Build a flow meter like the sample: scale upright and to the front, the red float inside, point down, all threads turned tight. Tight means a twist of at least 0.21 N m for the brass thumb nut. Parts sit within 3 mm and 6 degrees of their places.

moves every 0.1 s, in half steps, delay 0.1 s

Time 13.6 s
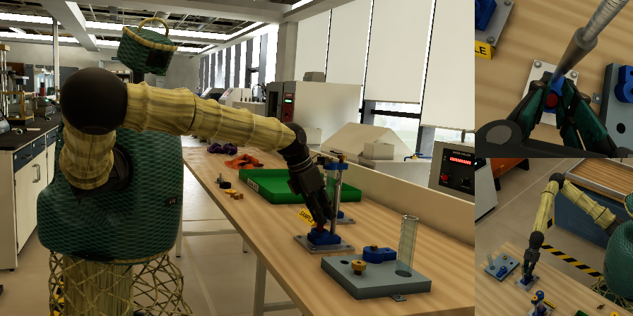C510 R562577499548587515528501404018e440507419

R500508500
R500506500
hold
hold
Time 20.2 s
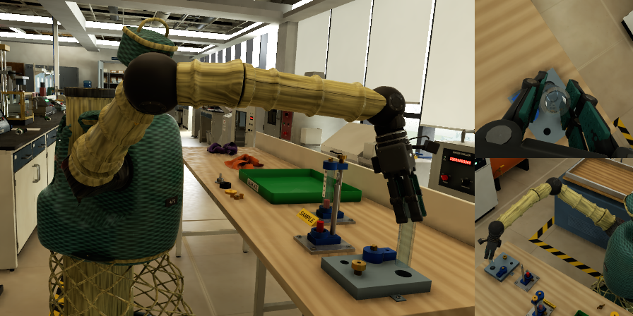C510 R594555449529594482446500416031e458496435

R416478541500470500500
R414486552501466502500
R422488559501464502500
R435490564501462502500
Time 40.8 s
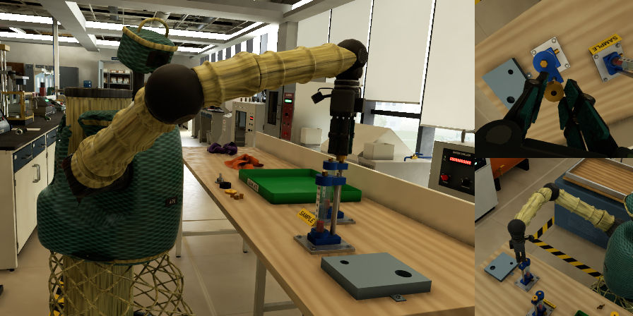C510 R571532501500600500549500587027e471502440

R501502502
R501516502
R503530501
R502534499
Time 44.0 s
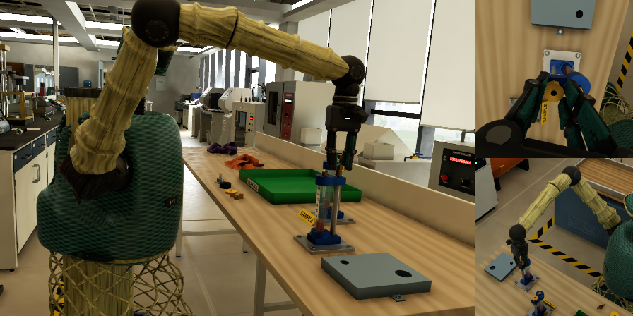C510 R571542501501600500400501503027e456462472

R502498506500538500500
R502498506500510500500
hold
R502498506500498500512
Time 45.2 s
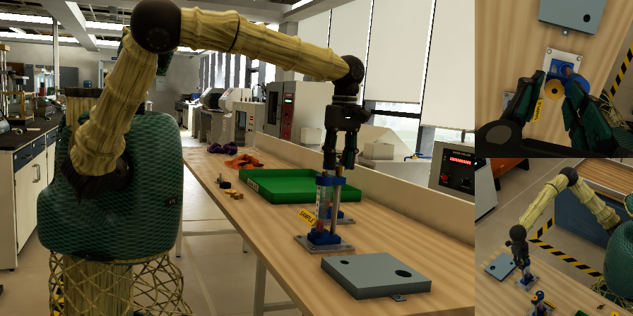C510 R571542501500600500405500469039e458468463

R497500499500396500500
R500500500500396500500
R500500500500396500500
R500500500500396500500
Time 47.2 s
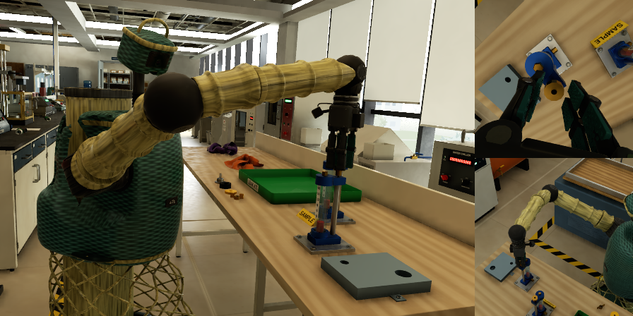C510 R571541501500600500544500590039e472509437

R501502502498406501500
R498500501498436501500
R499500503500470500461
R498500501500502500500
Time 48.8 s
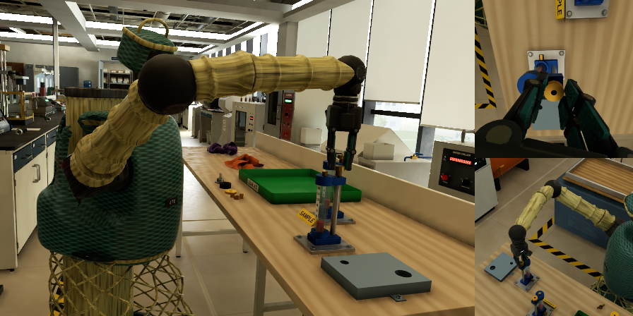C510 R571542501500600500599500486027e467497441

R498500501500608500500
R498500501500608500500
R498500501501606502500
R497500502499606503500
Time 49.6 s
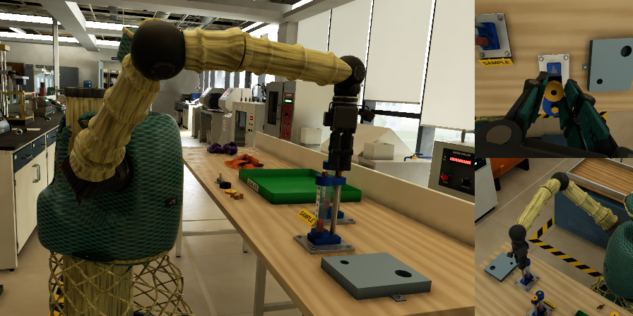C510 R571542501501600500484500401027e461480451

R499500503501606502500
R501500504501606502500
R501500504498606501500
R501500504498606501500
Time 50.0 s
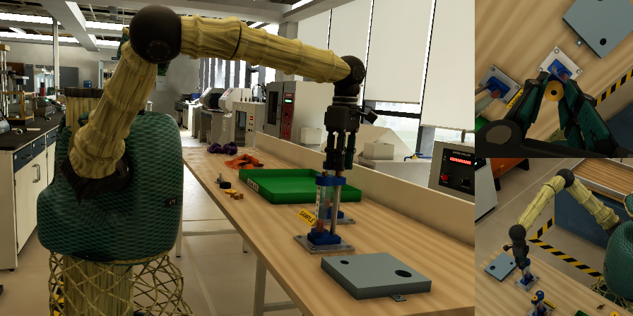C510 R571542501501600501413501450027e457469463

R501500504500606500500
R501500504500606500500
R501500504501606502500
R501500504499606503500
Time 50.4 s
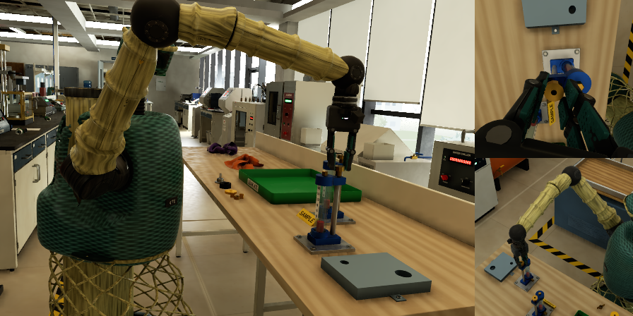C510 R571542501501600500401501517027e456462471

R499500503498590501500
R499500503498550501500
hold
hold
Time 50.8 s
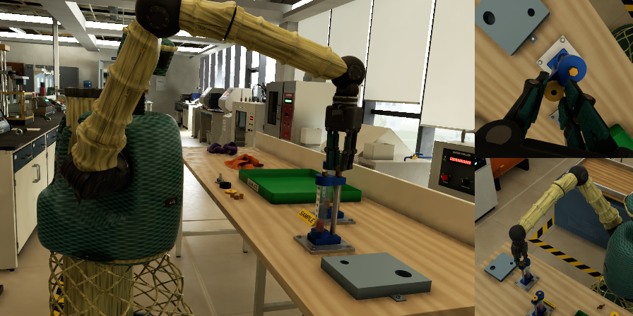C510 R571542501500600500429500571027e455456483

R499500503500486500512e502508479
R501500504500470500500e506526445
R499500503500436500500e510552408
R499500498501406502500
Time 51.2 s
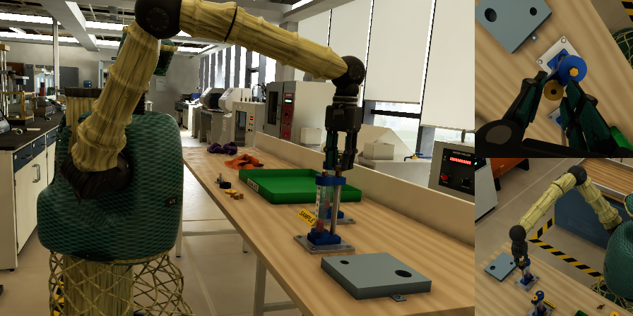C510 R571542501500600499423501564038e456458478

R501500497501392502500
R499498503500388500500
R498500504500388500500
R499502498500390500500
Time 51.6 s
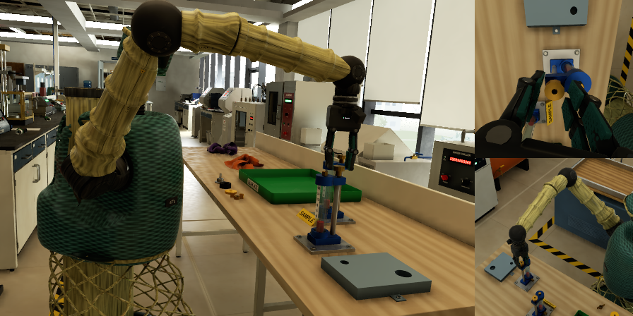C510 R571542502500600499400500493039e458469462

R499502498500388500500
R500500500500390500500
R500500500501396502500
R499500498501404502500
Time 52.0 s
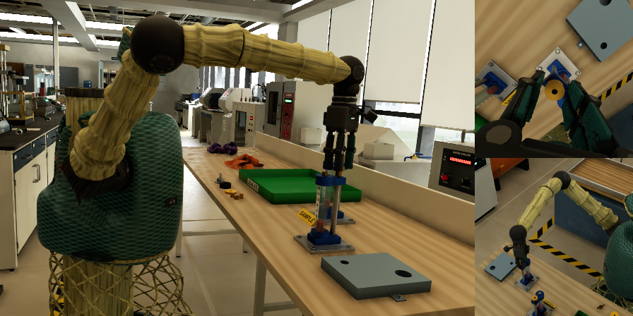C510 R571542501501600500438500422039e461479452

R500500500500402500500e510528479
R500500500500396500500
R500500500500390500500
R502502499500388500500
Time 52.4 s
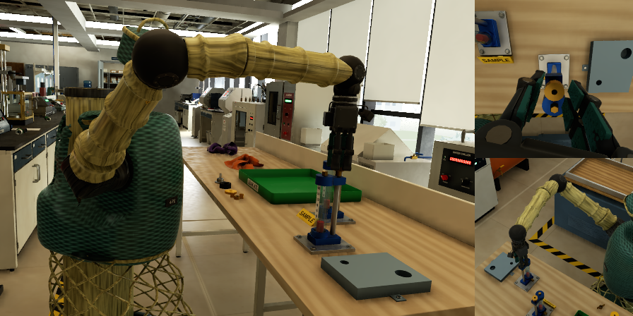C510 R570542501500600500508500400039e463486447

R500500500500390500500
R499498503500392500500
R500500500500394500500
R502502499500394500500
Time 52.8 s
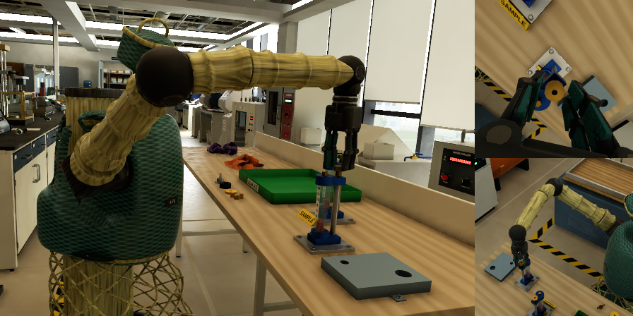C510 R571542501500600500578500438039e466495442

R502500499500394500500
R501500502498394501500
R501500502500394500500
R501500502500394500500
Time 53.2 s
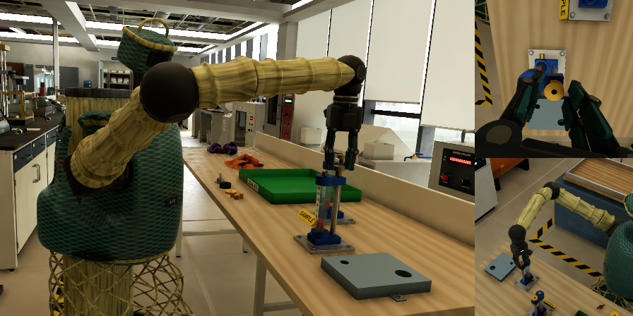C510 R571542501500600500599500512039e469502439

R501500502500394500500
R501500502498394501500
R501500502500392500500
R501500502500392500500
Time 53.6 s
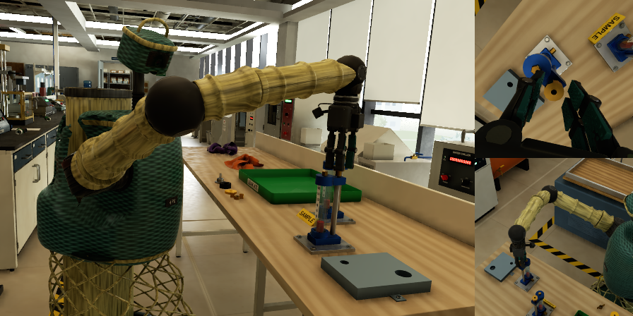C510 R571542501500600500561500579039e472509437

R499500503500400500500
R499500503500426500500e504508499
R499500503500458500461e495486503
R500500500500494500500
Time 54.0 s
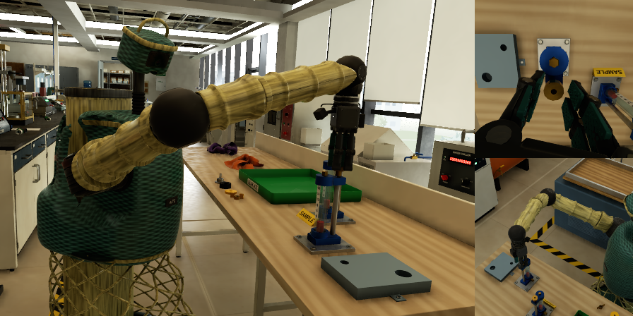C510 R571542501500600500496500600039e474513436

R500498500500522500500
R500500500500560500500
R500500500500590500500
R500500500500604500500
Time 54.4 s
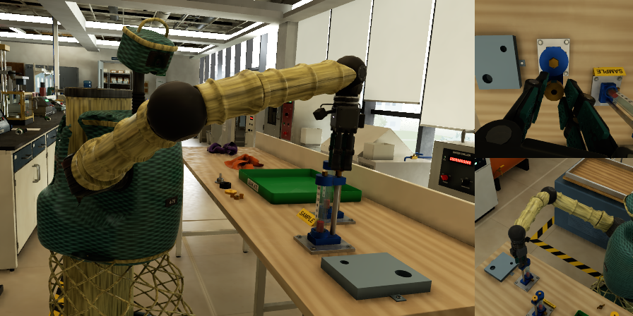C510 R571542501500600500511500599027e472510437

R500500500498606501500
R500500500498606501500
R498500501500606500500
R498500501500606500500
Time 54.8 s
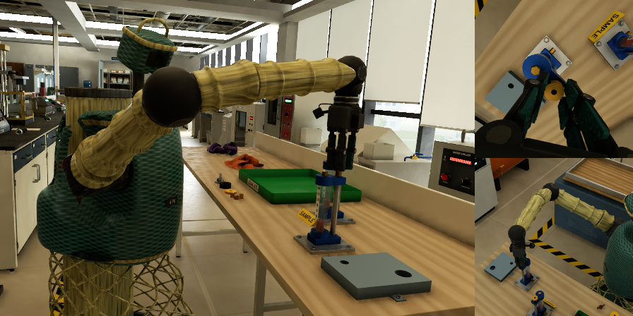C510 R571542501500600500578500563027e470503439

R498500501500608500500
R498500501498608501500
R498500501498606501500
R498500501500606500500
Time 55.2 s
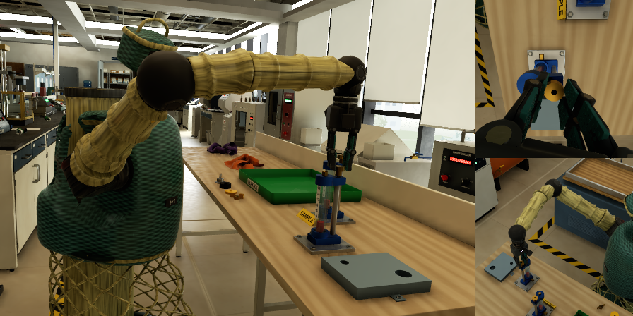C510 R571542501500600500599500488027e466495442

R498500501500606500500
R499500503500606500500
R499500503500606500500
R499500503501606502500
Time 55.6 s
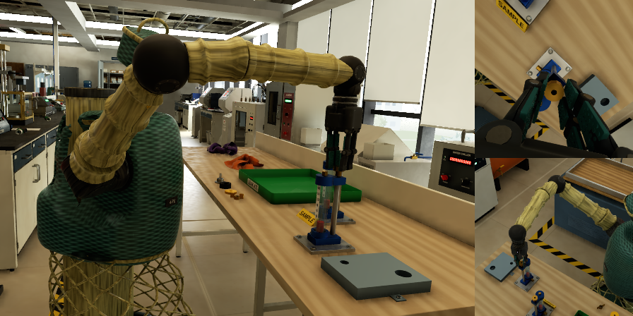C510 R571542501501600500562500421027e463487446

R499500503501606502500
R499500503498606501500
R498500504498606501500
R499500503500606500500
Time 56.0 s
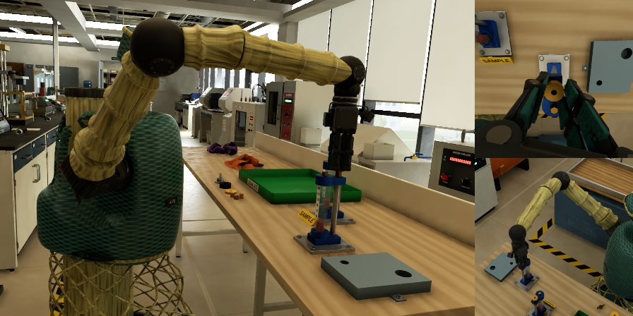C510 R571542501500600500487500401027e460478453

R499500503500606500500
R501500504500606500500
R501500504500606500500e489452558
R501500504500606500500
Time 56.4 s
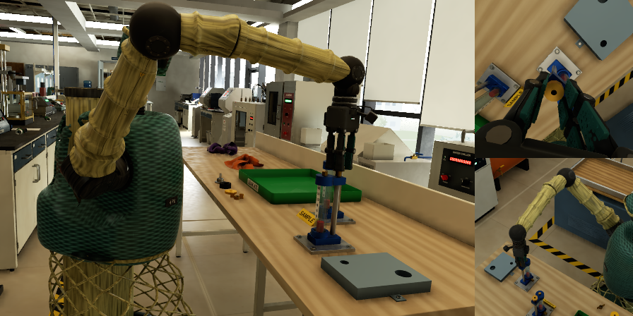C510 R571542501501600500415501448027e457466465

R501500504499606503500
R501500504501606502500
R501500504500606500500
R501500504498606501500
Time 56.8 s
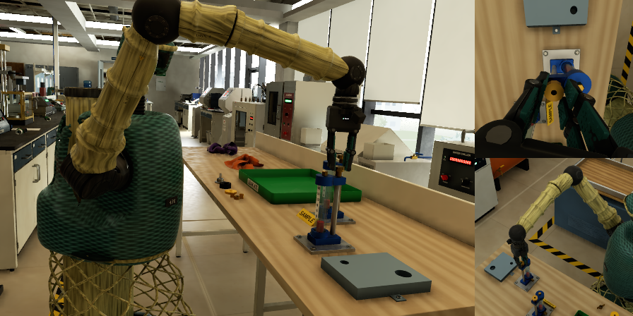C510 R571542501501600501401500514027e456460475

R501500504498600501500
R501500504500562500500
R501500504500522500500
hold
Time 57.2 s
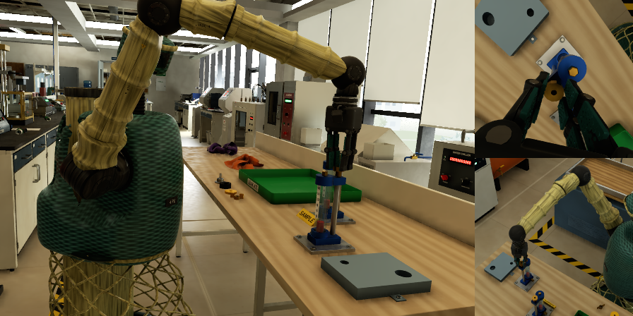C510 R571542501500600500431500572027e455454487

hold
R501500504500486500512e501508480
R501500504500470500500e501520453
R499500503500436500500e504536424
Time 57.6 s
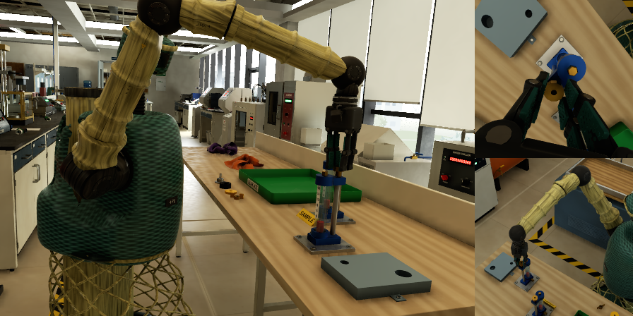C510 R571542501500600500427501569037e455456484

R499500498500406500500e509556397
R499500498500392500500
R499500498500390500500
R499500503500388500500
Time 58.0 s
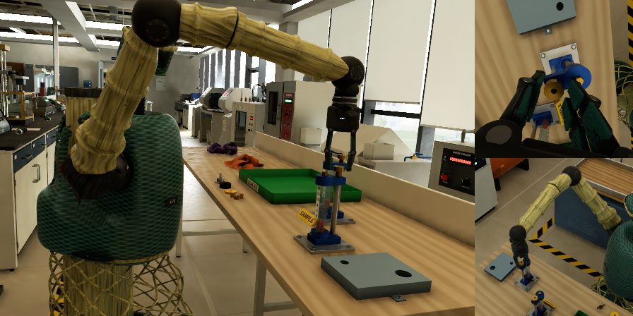C510 R571542501501600500400501507039e457467465

R498500501500388500500
R501502497500388500500
R500500500500390500500
R498498501500390500500
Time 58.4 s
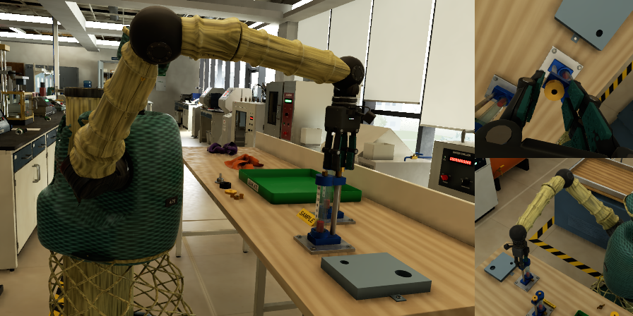C510 R571542501501600500421501439039e459474456

R498500501498390501500
R499502498498396501500
R502502499501404502500e511528480
R500500500501402502500
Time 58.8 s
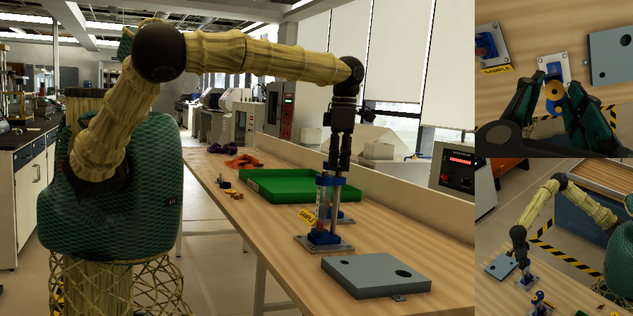C510 R570542501501600500489500401039e462483449

R500498500500396500500
R500500500500390500500
R502500499500388500500
R501500502500390500500
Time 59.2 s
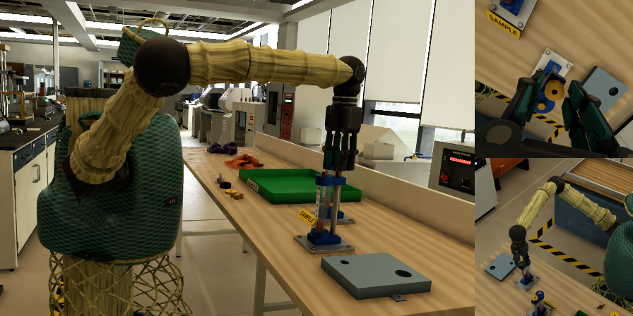C510 R571542501500600500562500421039e464490444

R501500502500394500500
R502500499500394500500
R502500499500394500500
R501500502500394500500
